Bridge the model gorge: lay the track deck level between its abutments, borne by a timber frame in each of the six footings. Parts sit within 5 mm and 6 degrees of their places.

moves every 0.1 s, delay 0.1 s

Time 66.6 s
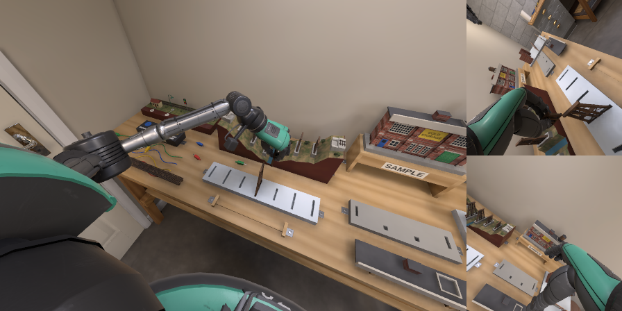C547 R612542286499600500542500591096t515488623i521606624m504606625r487607622l472604602e622519185 L535603350516595528410502543000t515460624i524445625m506446625r490458556l478459551e432567317 E524546

L465490541
L465490541
L466491542t502487495
L468491542501500500500
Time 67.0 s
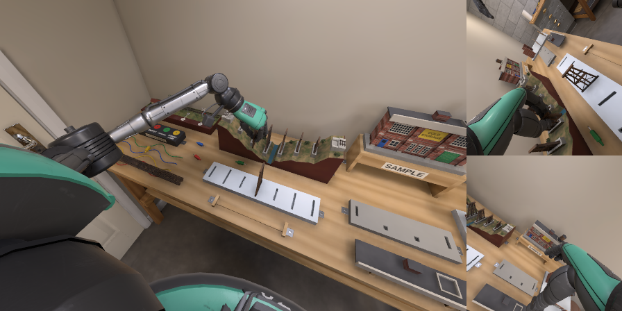C547 R612542286499600500542500591096t515488623i521606624m504606625r487607622l472604602e622519185 L521599368516595528410503543000t515461624i523446625m507446625r490457556l478458551e428564317 E524546

L477492541502500499500t502486495
L486495539503501497500
L498499534504501496500
L506503527505501496500
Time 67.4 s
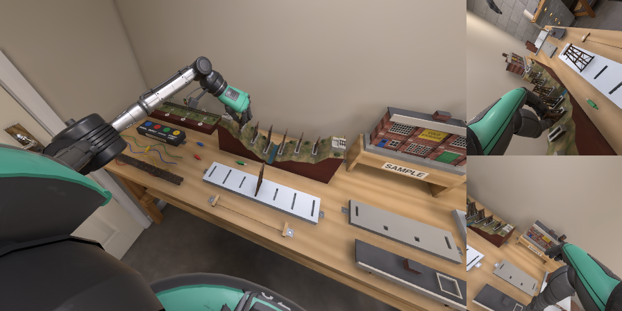C547 R612542286499600500542500591096t515488623i521606624m504606625r487607622l472604602e622519185 L511596386519594529410504544000t515460624i523445625m507446625r490457556l478458551e432561320 E524546

L508506516504501497500
L504506507
hold
L500501500501499500500
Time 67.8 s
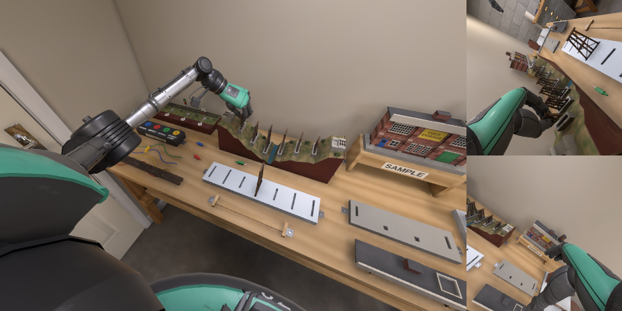C547 R612542286499600500542500591096t515488623i521606624m504606625r487607622l472604602e621519185 L513598394523591533411506546000t515460624i523445625m507446625r490457556l478458551e438561322 E524546

L500500500
hold
hold
hold
hold
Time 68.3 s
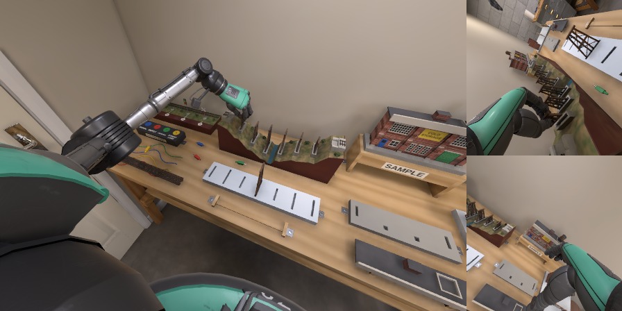C547 R612542286499600500542500591096t515488623i521606624m504606625r487607622l472604602e622519185 L513598394523591534411506545000t515460624i523445625m507446625r490457556l478458551e438561322 E524546

L499500499500501501500
L499501500501503502500
L500501500502503502500
L500501500502503503500
L500502499502503503500
